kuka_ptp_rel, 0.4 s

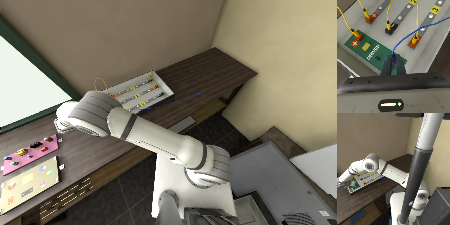R joints -77 55 76 -49 63 123, 345 593 51, 64 -19 -74, -28 -96 1, 11. Torso joints 474. Camera -8 153 686, 53 2 -85, 4 -100 0

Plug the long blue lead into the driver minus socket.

PTP_REL {A1 0.10, A2 1.90, A3 -0.47, A4 -0.57, A5 -0.95, A6 1.10}
GRIP(0.3)
